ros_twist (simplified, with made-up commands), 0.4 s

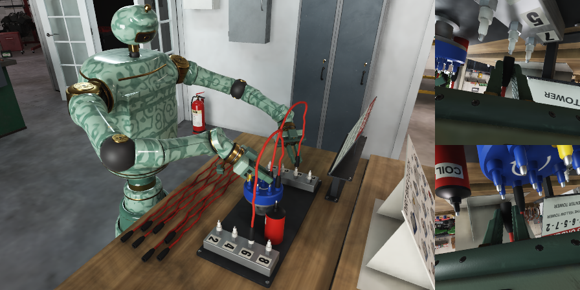R 624 -54 174, 74 33 -58, -41 91 0, 16. L 647 193 117, 53 -63 -57, 77 64 0, 16. Base. Camera 897 -833 709, -45 77 -46, 87 50 -2

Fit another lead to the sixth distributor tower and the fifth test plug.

right_twist: {linear: {x: 0.000, y: 0.000, z: -0.053}, angular: {x: -0.02, y: 0.03, z: 0.00}}
right_gripper: {position: 0.000}
left_twist: {linear: {x: 0.001, y: 0.000, z: -0.052}, angular: {x: 0.00, y: 0.00, z: 0.00}}
left_gripper: {position: 0.000}
cmd_vel: {linear: {x: 0.000, y: 0.000}, angular: {z: 0.000}}
